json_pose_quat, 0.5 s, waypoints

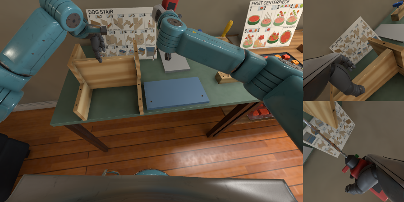R 681 -70 1158, 80 -57 -20, 60 77 20, 6, tips 9 17 125, 20 42 107, 5 34 97. L 591 225 1043, 0 0 -100, -99 -12 0, 59, tips 16 -10 124, 21 -83 125, 4 -83 125. Base. Camera 133 1 1367, 56 1 -83, 2 -100 0
{"right": {"position": [0.681, -0.070, 1.158], "rotation": [0.619, 0.310, 0.710, -0.129], "gripper": 0.006, "thumb": [0.009, 0.017, 0.125], "index": [0.020, 0.042, 0.107], "middle": [0.005, 0.034, 0.097]}, "left": {"position": [0.591, 0.225, 1.043], "rotation": [0.001, 0.747, -0.665, -0.002], "gripper": 0.059, "thumb": [0.016, -0.010, 0.124], "index": [0.021, -0.083, 0.125], "middle": [0.004, -0.083, 0.125]}, "base": [0.000, 0.000, 0.000]}

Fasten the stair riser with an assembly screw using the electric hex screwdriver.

{"right": {"position": [0.681, -0.061, 1.140], "rotation": [0.612, 0.318, 0.716, -0.113], "gripper": 0.000, "thumb": [0.011, 0.045, 0.122], "index": [0.019, 0.033, 0.101], "middle": [0.005, 0.029, 0.092]}, "left": {"position": [0.604, 0.222, 1.036], "rotation": [-0.003, 0.752, -0.660, 0.002], "gripper": 0.058, "thumb": [0.015, -0.010, 0.124], "index": [0.021, -0.083, 0.126], "middle": [0.004, -0.084, 0.126]}}
